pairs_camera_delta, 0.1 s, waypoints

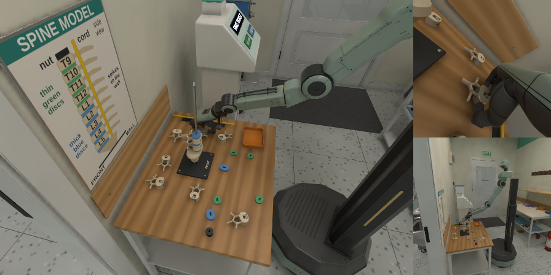R -15 -35 1190, 4 57 82, -93 -27 24, 27, tips 22 24 130, 22 89 131, 8 53 89, -14 48 80. Base. Camera 825, -1 -71 -71

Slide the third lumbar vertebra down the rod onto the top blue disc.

position x=+0 y=+0 z=+0 rotation rx=-0.5 ry=+0.4 rz=+0.7 grip=-1 thumb thumb_x=-1 thumb_y=-2 thumb_z=+3 index index_x=-1 index_y=+0 index_z=+0 middle middle_x=+0 middle_y=+0 middle_z=-1 ring ring_x=+0 ring_y=+0 ring_z=+0 | base forward=-1 left=+0 turn_left=+0.0
